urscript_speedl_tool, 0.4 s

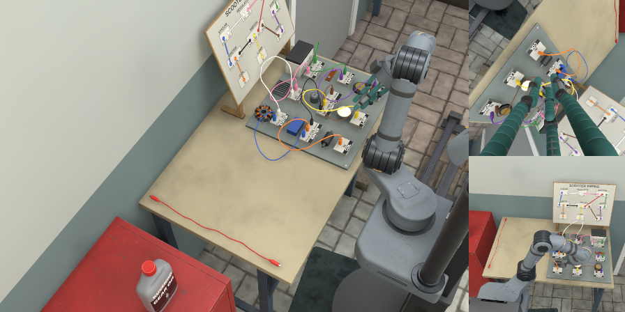R 332 1468 1231, -52 86 -2, -48 -31 -82, 25. Base. Camera 1653, -5 82 57, 100 6 0

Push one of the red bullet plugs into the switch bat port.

speedl(in_tool([-0.009, 0.247, 0.077, 0.16, 0.63, 0.31]), a=5)
rq_move(206)
set_base([0.000, 0.000, 0.000])
